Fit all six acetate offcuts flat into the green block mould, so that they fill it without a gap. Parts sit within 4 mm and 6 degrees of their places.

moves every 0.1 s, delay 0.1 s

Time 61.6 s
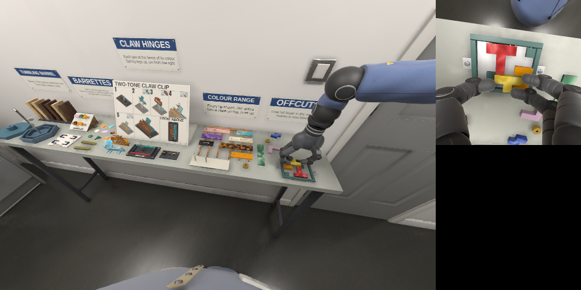C544 R584625353496600500401496512036t500465659i515533660m485515660e671509292

hold
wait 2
Rt500501499m500498499
Rt500500501i500499500m500499500
Rt500499501i500502500m500502500
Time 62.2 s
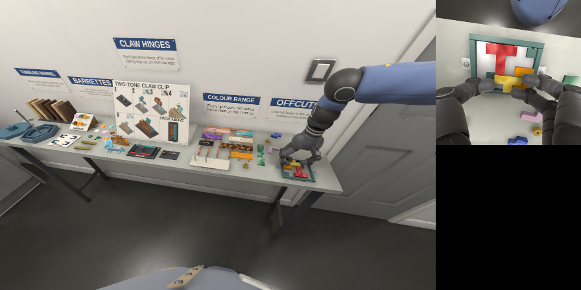C544 R584626353496600500401496512036t500465659i515533660m485515660e671509292

Rt500497505i500504503m500504500
Rt500495508i500506507m500510500
Rt500496505i500503504m500517500
Rt500498501i500504503m500517503
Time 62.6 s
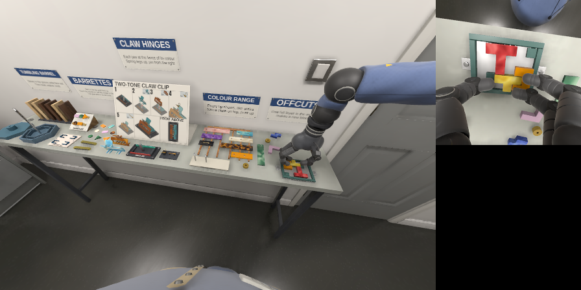C544 R584625353496600500401496512044t500462665i515534663m485521660e671509292

Rt500499498
Rt500496500i500505502m500506502
R499501499500500499500t500501497
R498499499t500503497i500506503
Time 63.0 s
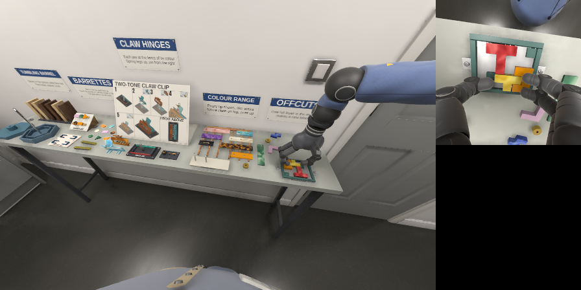C544 R584625353496600500401496512053t500460664i515535663m485535663e671509292

R498497499i500506503
R499494501i500506503
R499491505e498494500
R499489513502501499500i500498498
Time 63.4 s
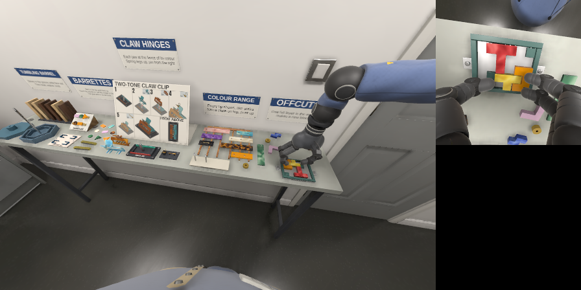C544 R584624353496600500401496512053t500463662i515540666m485536663e670508292

R499489523504501499500i500496497
R500491533505501499500i500496497
R501493543506501499500e491498513
R502495550507501499500e489498515
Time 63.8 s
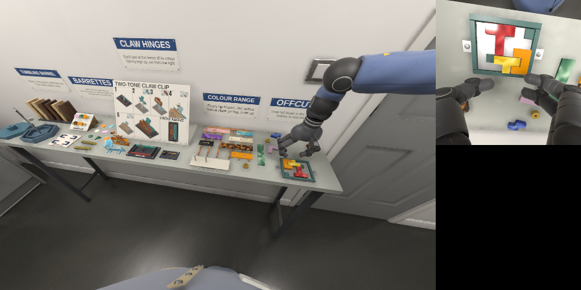C544 R585620366497600505401497513051t500463661i515537663m485536663e666505296

R501496554509502498500e488502518
R501498554509502498500e489504518
R502500553509502499500e488505518
R501503547508502499500e490506516
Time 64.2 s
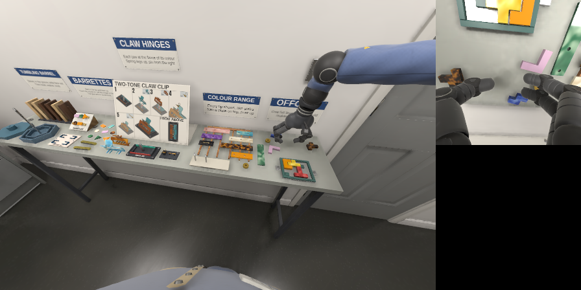C544 R586619389500599516401497515051t500463661i515537663m485536663e660505305

R501505538507501499500e492508514
R500506527506500499500
R500508515
R499506507503500500500
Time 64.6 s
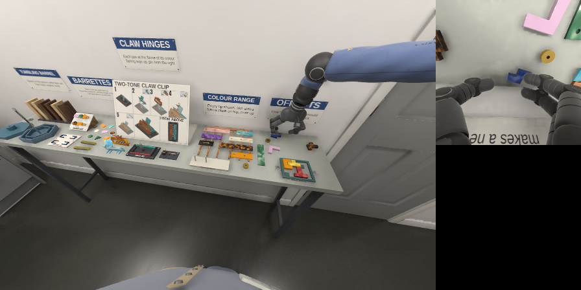C544 R587622405501597523401497516051t500463661i515537663m485536663e657508310

R499502502
hold
hold
hold
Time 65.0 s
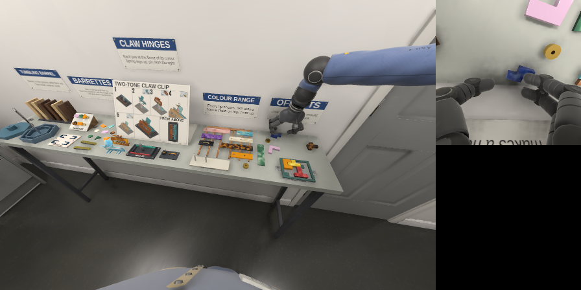C544 R587624406501597525401497516051t500463661i515537663m485536663e657508310

R499500500t500504497i500495497m500496497
R499502500
R499504500
R499506500t500499500i500500499m500499499
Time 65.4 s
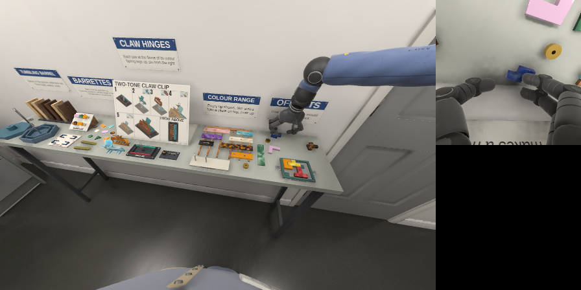C544 R587625406501597525401497516045t500466659i515533661m485533661e657509310

R499505499t500501499i500499499m500499499
R499503499t500497502i500499500m500499500
R499501497501501499500t500500501i500498500m500498500
R498500494t500501500i500500501m500500501
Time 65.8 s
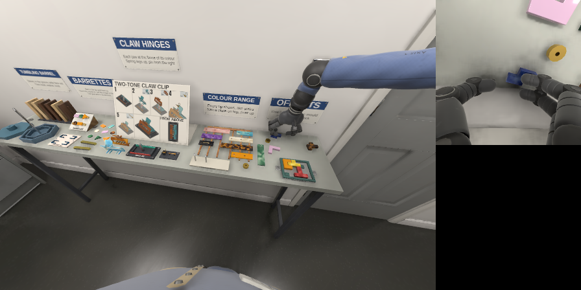C544 R587627406501597525401496516043t500466658i515532659m485532659e657510311

R497500489i500501502
R497500485i500502502
R497499482i500502502e505498493
R496499480
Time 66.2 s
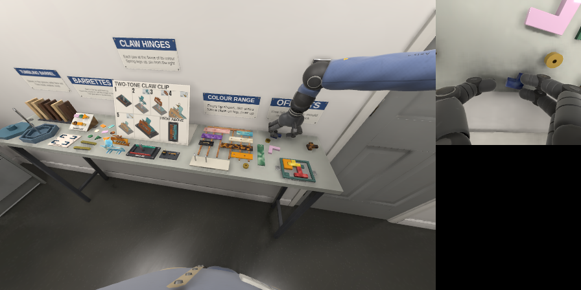C544 R586627401502597526402497517042t500466659i515531660m485531660e659510308

R495498481
R495498483
R497498488i500500499
R498498493
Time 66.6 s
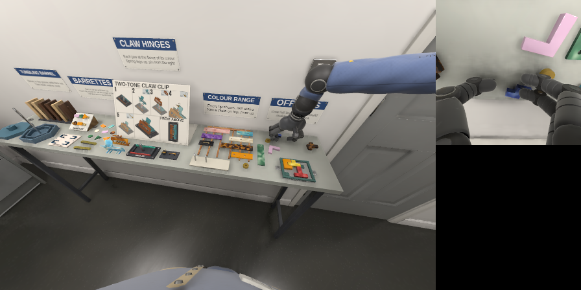C544 R585627395502596526402497517043t500467659i515532661m485531660e661509306

R499496497
R499494498499499500500
R499493498499497500500
R498494498499493499500
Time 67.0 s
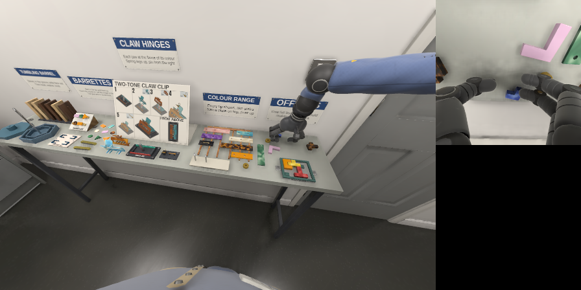C544 R585626393502597526401497517043t500467659i515532660m485531660e661509305

R498495496498486497500
R497495494496478495500e496493501
R497496492495470493500e493490503
R497496492494464492500e493490504
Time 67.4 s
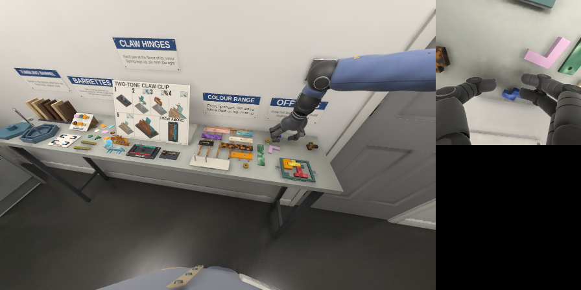C544 R584624391500598522401503490043t500467659i515532660m485531660e660505305

R497496493493460493500e492491505
R496497494493458493500e491493507
R496497497494458494500e489492508
R495497499494458495500e487489509
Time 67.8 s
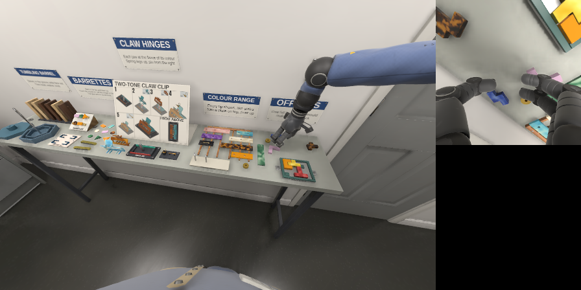C544 R583623388500599513426508433043t500467659i515532660m485531660e656501307

R495498502493457496500e485491512
R495498505494458496500e483492514
R495499506494458497500e482491514
R495499507495460498500e482493514
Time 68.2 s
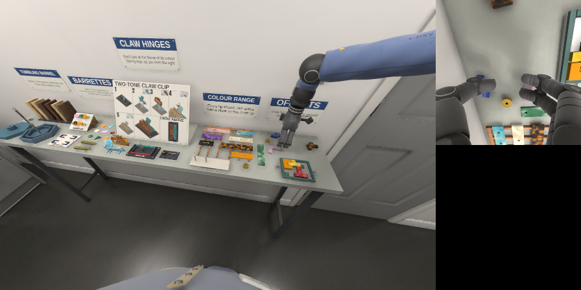C544 R581623389500600503481503402043t500467659i515532660m485531660e648496313

R496500507496466499500e485495512
R496501505497474500500
R497500504498483500500
R498501502499490500500e499509506
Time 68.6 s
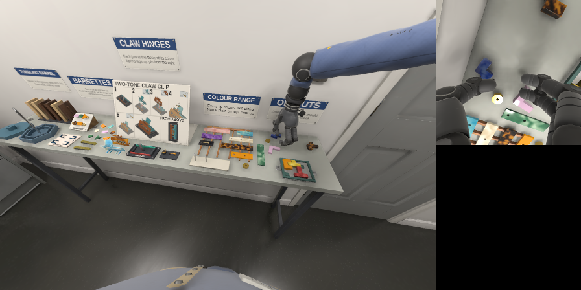C544 R580624392500600498525498403043t500467659i515532660m485531660e644493316

hold
hold
R498498499500500500500
R498498499
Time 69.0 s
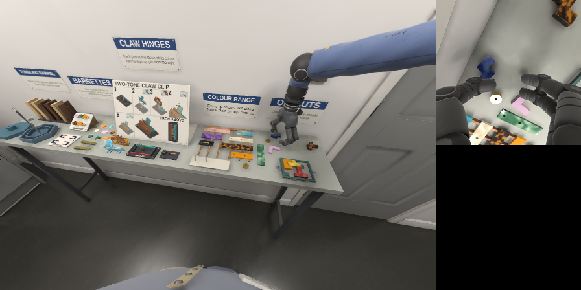C544 R580624392500600497534497406043t500467659i515532660m485531660e643495317

Rt500503500i500497500m500497500
R499497498501503500500i500499499m500498499
R499496497501507500500i500498500m500498500
R500495496502514500500m500499500
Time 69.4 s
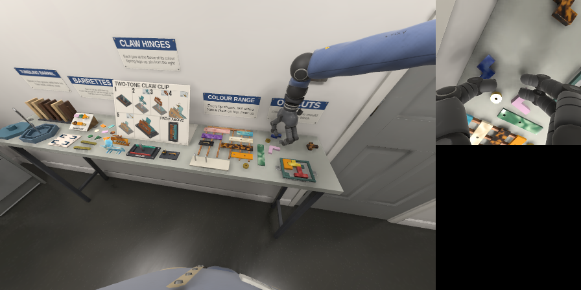C544 R580624392500600497532497405039t500469659i515530660m485530660e644495317

R500495495503522500500
R501496495504531500500t500501499m500499499
R501496496505538501500t500501500m500499500e513510492
R502497498505541502500t500500501m500500501e513510492
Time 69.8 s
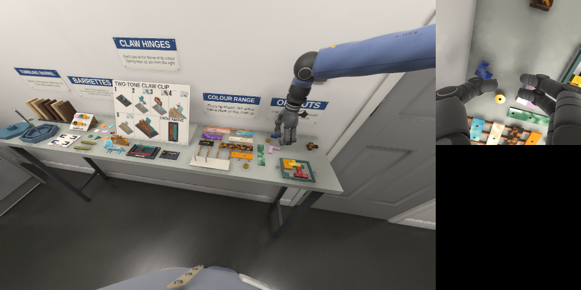C544 R580623391500600501500501400037t500470658i515529660m485529660e648497314

R502497500506542503500t500500501m500500501
R502498504506543504500
R503498507506543505500e511512494
R504499511506542505500e508511497
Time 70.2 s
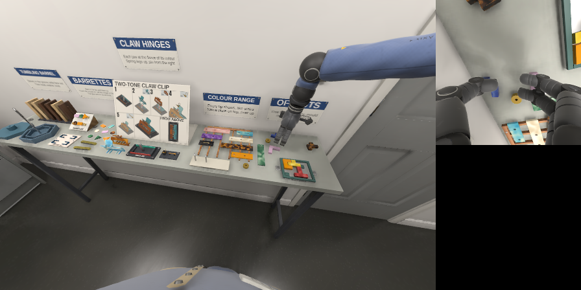C544 R582622392500600510440507420037t500470659i515529660m485529661e654502311

R504499514506542506500e508513498
R505500517507541507500e507515499
R505500518507540507500e506515500
R504500516506533506500e504513501
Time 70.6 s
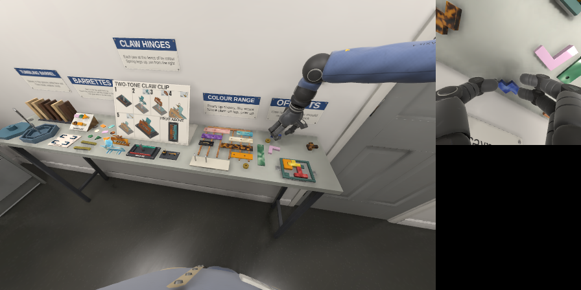C544 R584623399500598520402504480037t500470659i515529660m485529661e657508310

R504500515505526505500e503510501
R502501510503517504500
R501501505502509502500
R500500502
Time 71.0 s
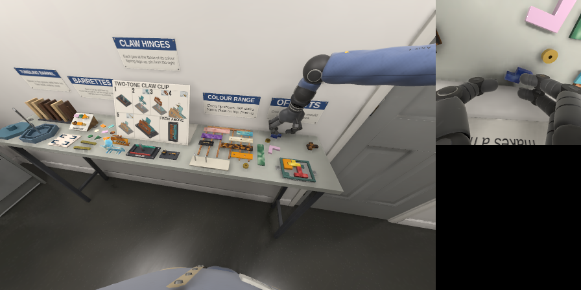C544 R586623405501597524401498514037t500470659i515529660m485529661e658510310

hold
R499498499500500500500
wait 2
R499500500
R499502500501500500500
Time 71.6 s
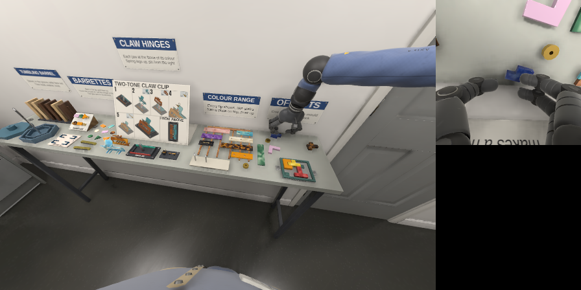C544 R586624406501597525401497517037t500470659i515529660m485529661e658511310

R498504500
R499506500
R499505500
R499503499
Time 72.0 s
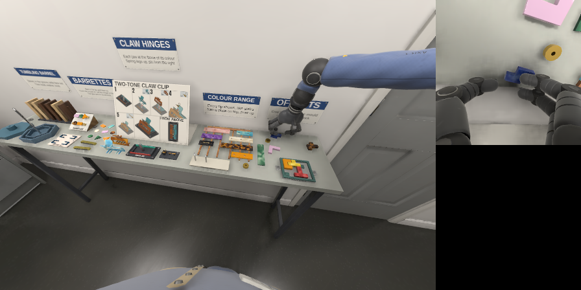C544 R586626406501597526401497517037t500470659i515529660m485529661e658513311

R498501497
R498500494
R497500489i500500501
R497500484
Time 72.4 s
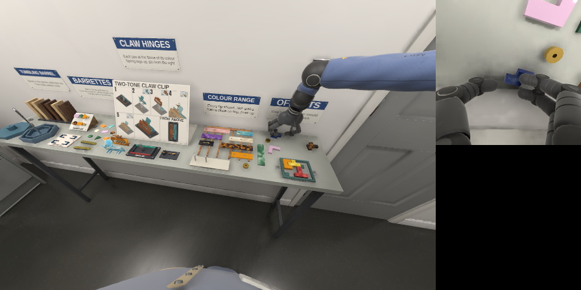C544 R586627405501597526401497517036t500470659i515529659m485529661e659513310

R496499481i500500502
R495498481i500500501e504498494
R495498482
R496498483i500500499
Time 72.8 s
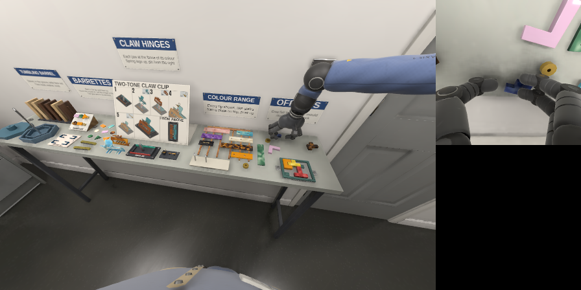C544 R584627397501597526401497517036t500470659i515529661m485529661e661512307

R498499488
R498498493
R498496496
R498493498
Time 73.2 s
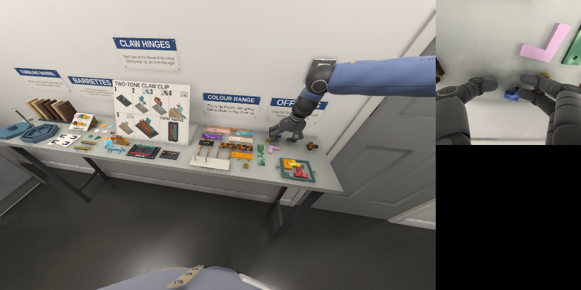C544 R584627393501597526401497517036t500470659i515529660m485529661e662512306

R498493498499497499500
R498494497499493498500
R498495497498486496500
R497495495496479495500e496494502
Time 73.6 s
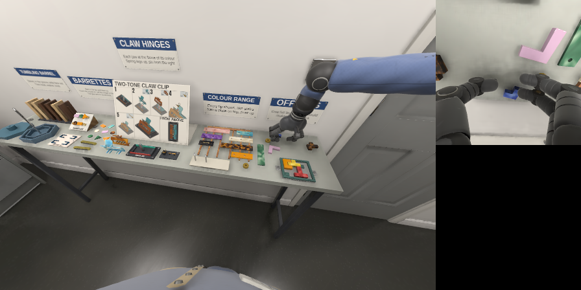C544 R584625392501597525401498512036t500470659i515529660m485529661e662511305

R495496494495470494500e494491503
R495496495494463493500e492490505
R496496495493460492500
R496497496493458493500
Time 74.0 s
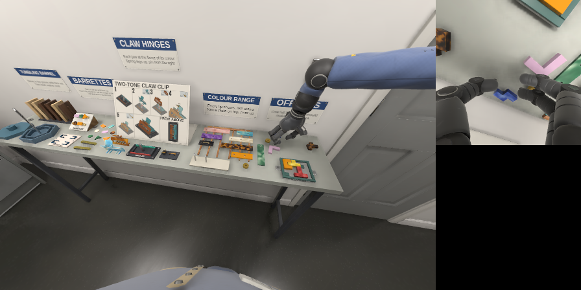C544 R582624390500598519405506468036t500470659i515529660m485529661e659507307

R496497498493457494500e490492508
R496498499494457495500e487490509
R495498501494458496500e486490510
R496499502494457496500e485492512
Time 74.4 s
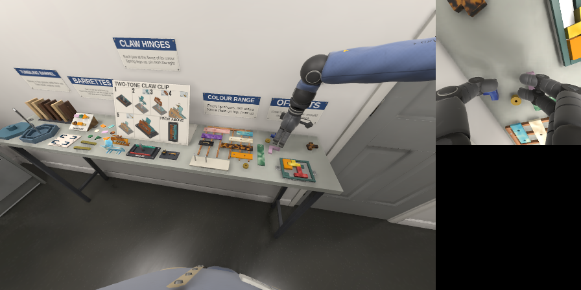C544 R581623389500600509444508417036t500470659i515529660m485529661e654502310

R497498504494458497500e485493512
R497499504494460498500e486493511
R498500505496467499500e487495510
R498500505497474500500e489495508
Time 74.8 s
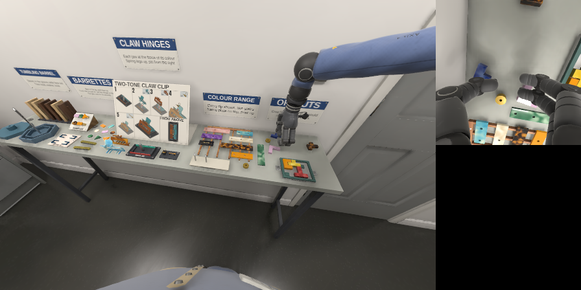C544 R580623391501600500511500401036t500470659i515529660m485529661e646497316

R498501503498483500500e493499506
R499500501499490500500
R500500500
hold
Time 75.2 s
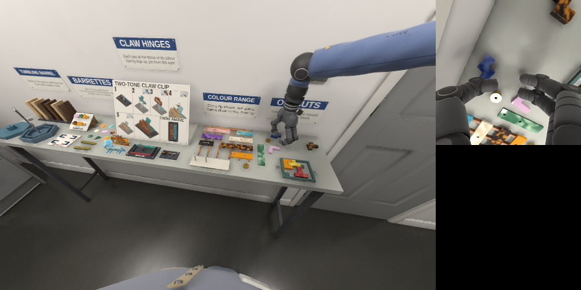C544 R580624392500600497533497406036t500470659i515529660m485529661e644496317

hold
hold
R498497498500503500500t500493501i500507502m500507501
R497496496500506500500
R497496493500513500500t500494501m500506501
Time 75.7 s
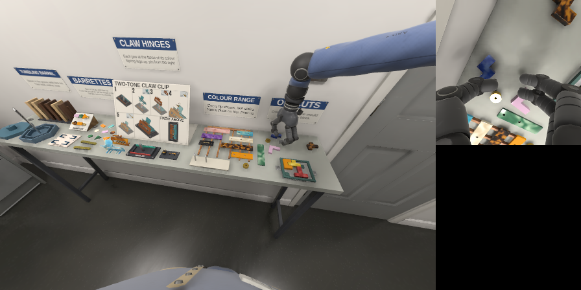C544 R580624392500600497532497405039t500469659i515530660m485530661e644496317

R496496491500521500500
R494496489500529500500
R493496487500536500500e507507497
R492496487500539500500e508507496
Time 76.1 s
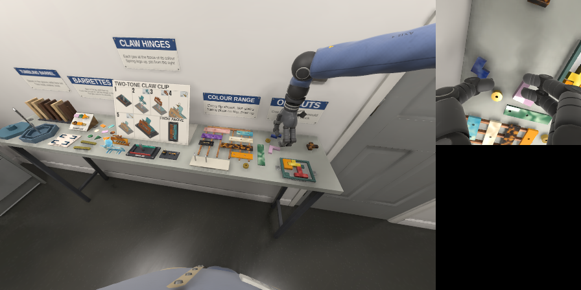C544 R578623388499600497495497400050t500463660i515536662m485536662e648498315

R492496487500540500500e509510496
R493498487500540500500e509512497
R493498489500540500500e509510497
R493499491500541500500e507510498
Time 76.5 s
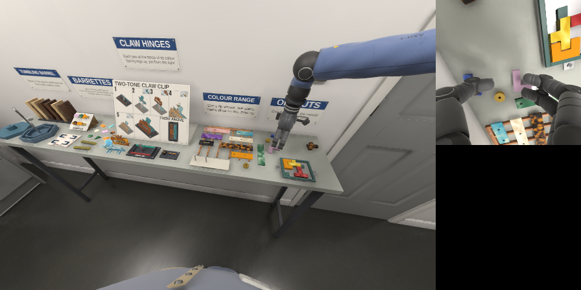C544 R575622383498600498439497421050t500463660i515536662m485536662e651502313

R494499492500541501500e507510497
R494499493500541501500
R494499495500540500500
R494501495499539500500e501503501
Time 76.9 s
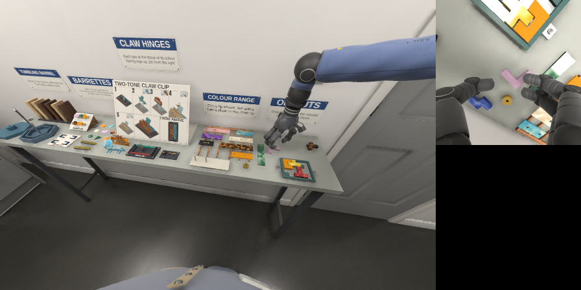C544 R573622380497600499407497464050t500463660i515536662m485536662e654505312

R494501496499537500500e497490499
R495500497500531500500e498494499
R496500498500525500500e501502500
R498501499500517500500
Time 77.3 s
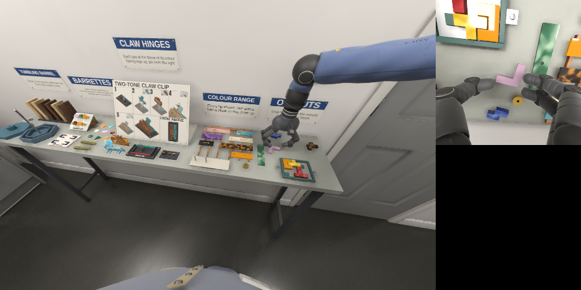C544 R571623379497600500403497523050t500463660i515536662m485536662e653503313

R499501500500509500500
hold
R499499499500501500500
hold
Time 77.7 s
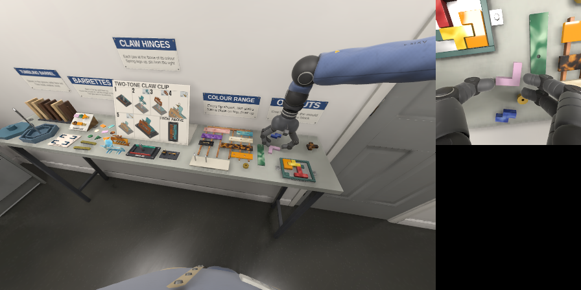C544 R571623379497600500406497535050t500463660i515536662m485536662e653504313

hold
R499501500
R498503500
R498507500
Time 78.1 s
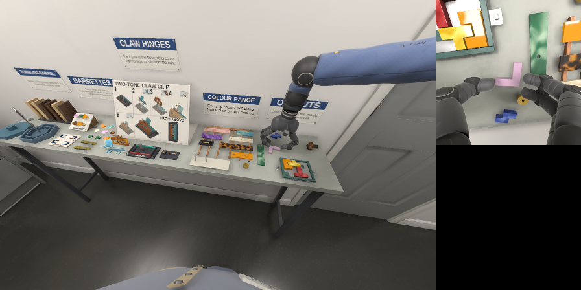C544 R571625379497600500406497535050t500463660i515536662m485536662e653505314

R499509500
R499508499
R499504499501500500500
R499501499
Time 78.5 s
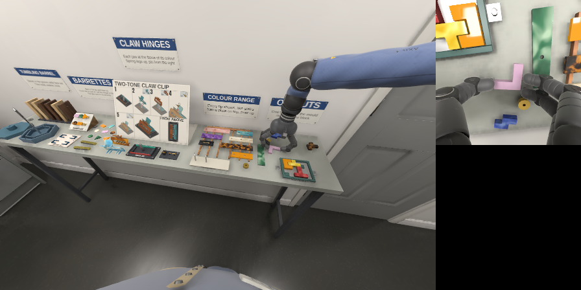C544 R570628379497600500406497535050t500463660i515536662m485536662e652507315

hold
hold
Rt500506498i500495498m500495498
hold
hold
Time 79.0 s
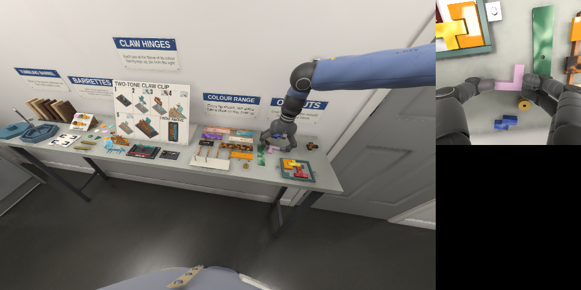C544 R571628379497600500406497535045t500466659i515533660m485533660e653507314

Rt500499500i500501500m500501500
Rt500501500i500499500m500499500
hold
Rt500502499i500498499m500498499
R499498499t500504499i500496499m500496499
R499496499t500504498
R499493499
R500490498500501500500
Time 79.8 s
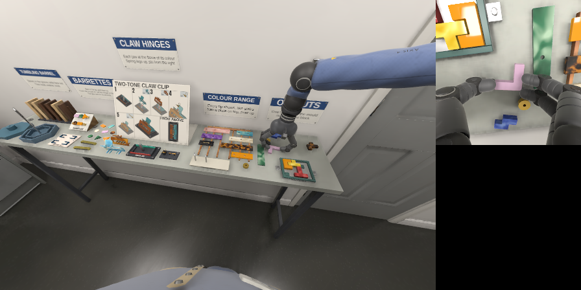C544 R571628379497600500406497535045t500466659i515533660m485533660e653507314

R501486496500504500500
R505485492500510500500
R510486487500518500500e512497485
R516488480500526500500e518500479
